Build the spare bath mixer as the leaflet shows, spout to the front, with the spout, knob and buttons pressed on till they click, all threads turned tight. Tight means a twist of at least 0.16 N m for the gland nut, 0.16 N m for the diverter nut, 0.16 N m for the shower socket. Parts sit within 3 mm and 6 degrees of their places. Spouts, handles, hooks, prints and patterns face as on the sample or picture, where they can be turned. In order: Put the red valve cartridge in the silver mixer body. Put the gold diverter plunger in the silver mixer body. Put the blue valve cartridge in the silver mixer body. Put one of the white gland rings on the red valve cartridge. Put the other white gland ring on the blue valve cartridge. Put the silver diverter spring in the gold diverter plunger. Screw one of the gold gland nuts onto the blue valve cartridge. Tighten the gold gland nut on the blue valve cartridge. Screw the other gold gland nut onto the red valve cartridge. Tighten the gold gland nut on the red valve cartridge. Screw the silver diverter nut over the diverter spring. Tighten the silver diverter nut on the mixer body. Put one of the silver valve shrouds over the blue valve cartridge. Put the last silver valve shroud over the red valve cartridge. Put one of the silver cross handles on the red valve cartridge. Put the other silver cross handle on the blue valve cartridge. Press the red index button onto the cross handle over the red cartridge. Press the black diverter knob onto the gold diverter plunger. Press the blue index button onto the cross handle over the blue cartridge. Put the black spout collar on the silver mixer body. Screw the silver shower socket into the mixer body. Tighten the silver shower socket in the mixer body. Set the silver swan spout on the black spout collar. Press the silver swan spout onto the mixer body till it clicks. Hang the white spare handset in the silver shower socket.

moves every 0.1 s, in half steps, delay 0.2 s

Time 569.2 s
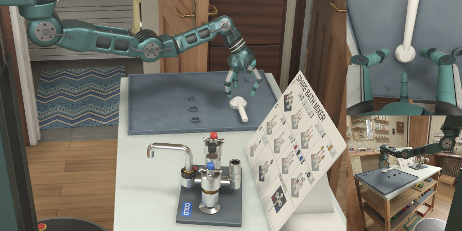C528 R558719705500600499405500532075t500454653i540523653m460523652e479670690

hold
hold
R498514500
R496530500500498500500
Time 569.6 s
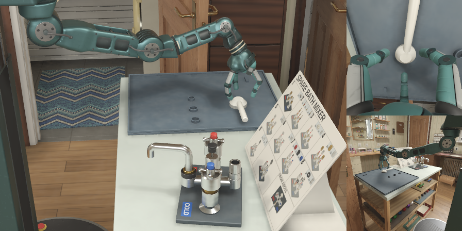C528 R558720705500600500405500532075t500454653i540523653m460523652e479670690

R496538500
R498536500
R498528500
R500518500
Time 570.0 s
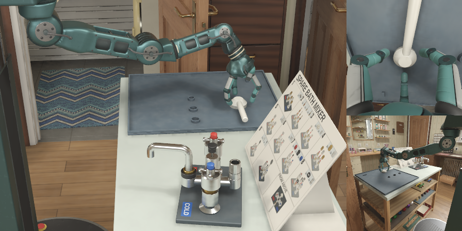C528 R557727705500600500405500531075t500454653i540523653m460523652e478673690

R500508500
R500504500
hold
hold
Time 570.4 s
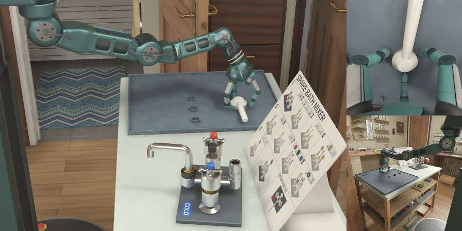C528 R557729705500600500405500531075t500454653i540523653m460523652e478673689

hold
Rt500506500i495497500m505497500
Rt500511500i490494500m509495500
Rt500506499i493496499m507496499
Rt500513497i483490495m517490496
Rt500520493i475486489m526485490
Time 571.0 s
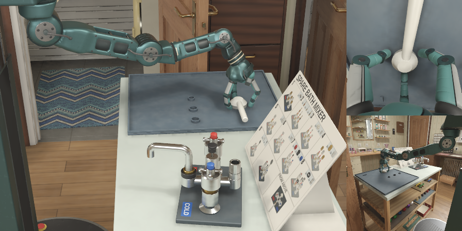C528 R557730705500600500405500531062t500461653i534520653m465520652e478673689

Rt500521493i473485489m527485489
R500492500i474485489
R500480500
R496470504502496500500
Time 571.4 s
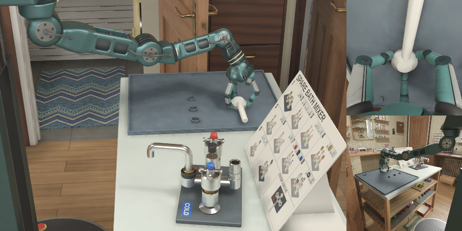C528 R557730705500600500405500531055t500465652i531518651m468518652e478673689

R486464510502488500500t500519493i475486489
R465462523502482500500
R439464542502478500500
R420468557502476502500
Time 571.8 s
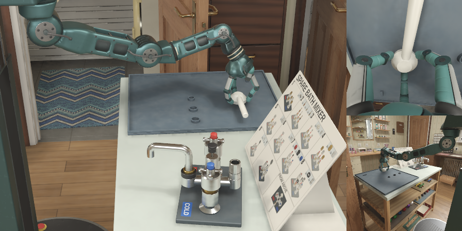C528 R555723706500600501403500526055t500465651i531518651m468518651e475678690

R412472565502476502500
R410474565502478502500
R408476565502480502500
R408476565502482502500
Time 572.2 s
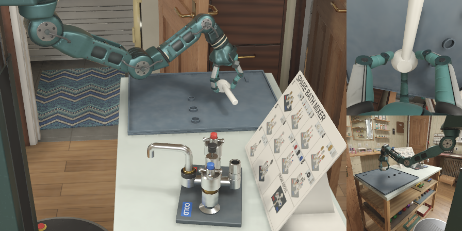C528 R541717717500600503401500511055t500465651i531518651m468518651e468688693

R408476565502482502500
R408476565500480502500
R408476567500480504500
R408476567502482504500
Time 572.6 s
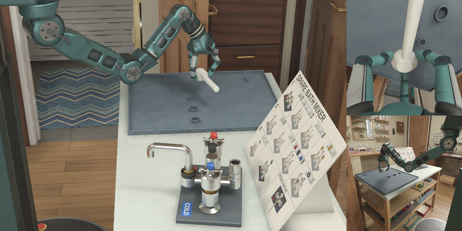C528 R519711732500600504400500494055t500465651i531518651m468518651e457696702

R410476565502482502500
R410476565502482502500
R410478567502482502500
R410480569502482500500
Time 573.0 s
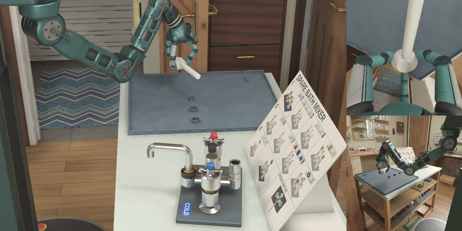C528 R499706746498600505402499480055t500465651i531518651m468518651e449697711

R412482569502482500500
R412482571504482500500
R414484575504480500500
R416486575502480500500
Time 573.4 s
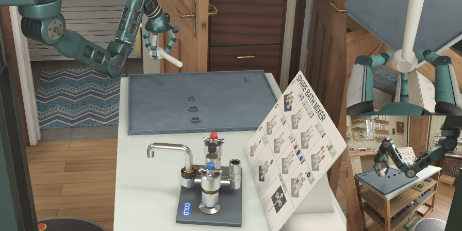C528 R480702761497600506406500467055t500465651i531518651m468518651e439696720

R418488577502480500500
R418490579504482498500
R420490581506482498500
R420492581504480498500
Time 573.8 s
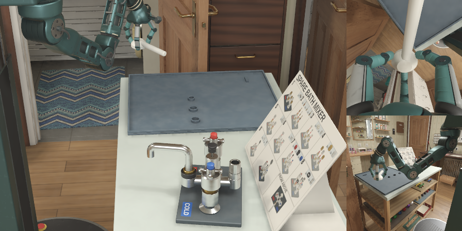C528 R464700776497600507411501455055t500465651i531518651m468518651e432694726

R420494581504480496500
R423494582506480496500
R425494582506480498500
R423494582506482498500
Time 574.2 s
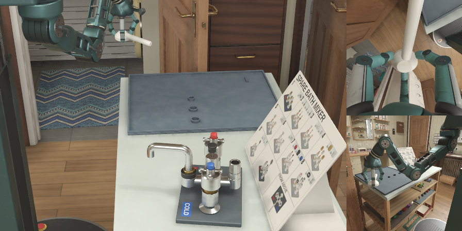C528 R444698796498599510419505441055t500465651i531518651m468518651e418688735

R425494582506482496500
R423494584506480496500i475487490m527486489
R423494582506480496500i475487490m527486489
R424494580506480496500i474487490m527486489
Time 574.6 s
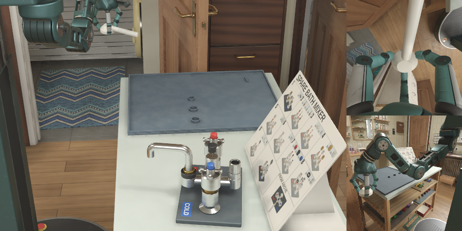C528 R428697814499599513429509431055t500465651i531518651m468518651e409679742

R426494580506482496500i475487490m527486489
R436494570506484498500i475487490m527486489
R452494552504486498500i475487490m526486489
R471494531t500518494i475487490m526486489
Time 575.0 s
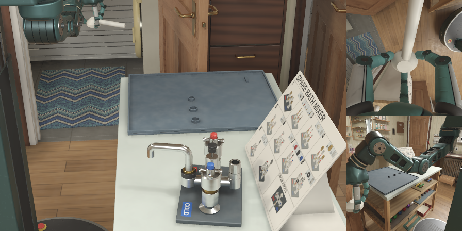C528 R411697831500599516440512421055t500465651i531518652m468518651e400664747

R490496512502498500500i475487490m526486489
Ri475487490m526486489
R502500500502500500500i475487490m526486489
Ri475487490m526487489
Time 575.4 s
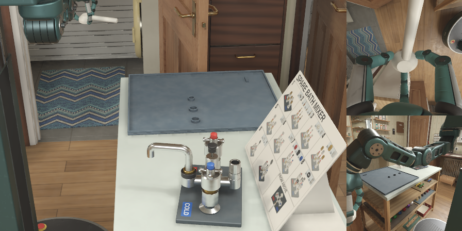C528 R405696837500599517444514419055t500465651i531518652m468518651e398658749

Ri475487490m526487489
Ri475487490m526487489 B498500497
Ri475487490m526487489 B494500489
Ri475488490m526487489 B488500477
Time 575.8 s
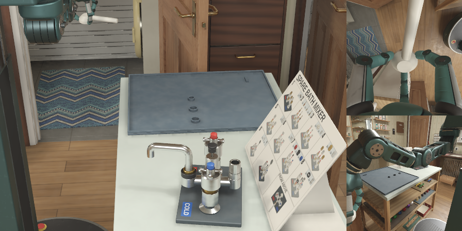C528 R406696837500598517444514419055t500465651i531518652m468518651e398658749

R500498498i475488490m526487489 B481501464
R500498498i475488490m526487489 B474501453
R502498498i475488490m526487489 B469502444
Ri475488490m526487489 B465502437
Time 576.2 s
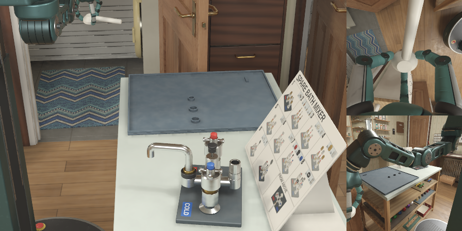C528 R412696835501598517439514422055t500465651i531518652m468518651e399658747

Ri475488490m526487489 B462502431
Ri475488490m526487489 B459503427
Ri475488490m526487489 B458503422
Ri475488490m526487489 B457503422
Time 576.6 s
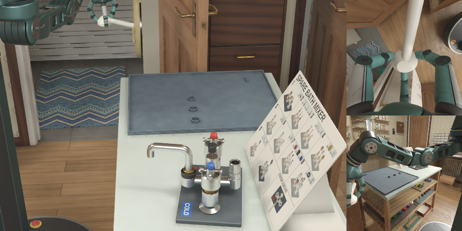C528 R431696826504598517424514437055t500465651i531518652m468518651e400659743

R500498500i475488490m526487489 B458503424
Ri475488490m526487489 B460503427
Ri475488490m526487489 B462503432
Ri475488490m526487489 B466502440
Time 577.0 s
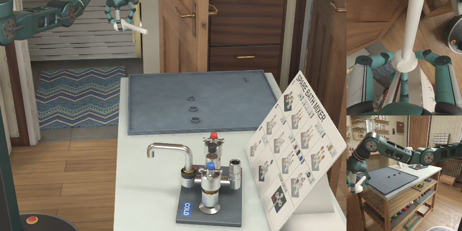C528 R449696812508598515411514457055t500465651i531518652m468518651e399658738

R500500500i475488490m526487489 B471502449
Ri475488490m527487489 B477501458
R500500500i475488490m527487489 B483501469
Ri475488490m527487489 B490501480
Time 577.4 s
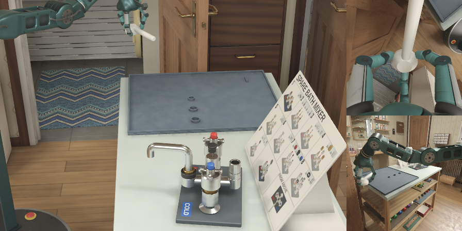C528 R460696799511598514405514473055t500465651i531518652m468518651e398659735

Ri475488490m527487489
R500498500i475488490m527487489 B504501494
Ri475488490m527487489 B512501489
Ri475488490m527487489 B521500478
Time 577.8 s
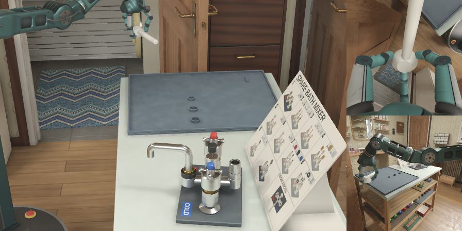C528 R462696796511598513404514478055t500465651i531518652m468518651e398658735

R506500494i475488490m527487489 B530500467
Ri475488490m527487489 B538499459
Ri475488490m527487489 B545498453
R502498494i475488490m527487489 B552498448
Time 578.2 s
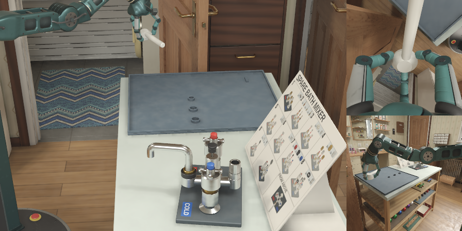C528 R476696781512598512402514483055t500465651i531518652m468518651e411658721

Ri475488490m527487489 B558497443
Ri475488490m527487489 B562496438
Ri475488490m527487489 B566496434
Ri475488490m527487489 B569495434
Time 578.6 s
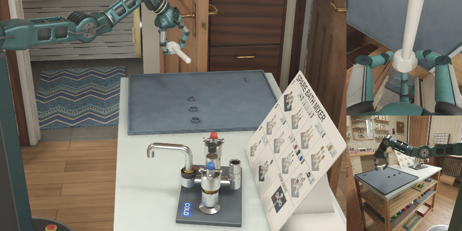C528 R506696740514598510401514499055t500465651i531518652m468518651e433658690

Ri475488490m527488489 B570495432
Ri475488490m527488489 B571495433
Ri475488490m527488489 B570495435
Ri475488490m527488489 B568495436
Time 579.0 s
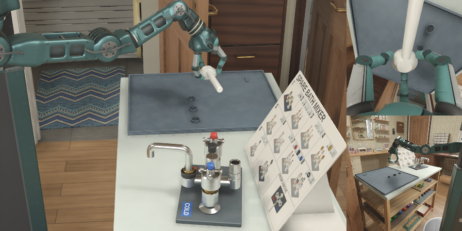C528 R534696682516598507403514518055t500465651i531518652m468518651e452658647

Ri475489490m527488489 B565495440
Ri475489490m527488489 B561496445
Ri475489490m527488489 B556497450
Ri475489490m527488489 B550497455
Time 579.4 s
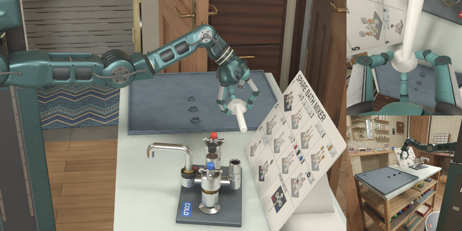C528 R550696621517598504408514537055t500465651i531518652m468518651e463658604

Ri475489491m527488489 B543497461
R498498504i475489491m527488489 B535498468
Ri474489490m527488489 B527498478
Ri474489490m527488489 B519499485
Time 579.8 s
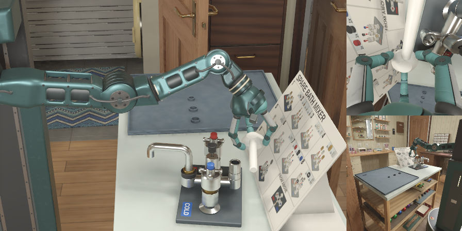C528 R554696576517598502414514549055t500465651i531518652m468518651e465658574

R500498508i475489490m527488489 B510499492
Ri475489490m527488489
Ri475489490m527488489
Ri475489490m527488489
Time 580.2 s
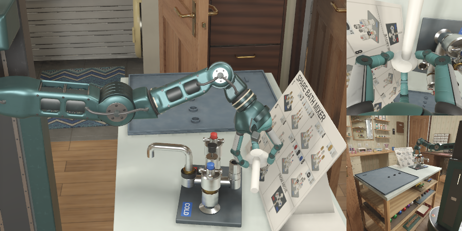C528 R554696564517598502416514552055t500465651i531518652m468518651e465658567

Ri475489490m527488489
Ri475489491m527488489
Ri475489491m527488489
Ri475489490m527488489
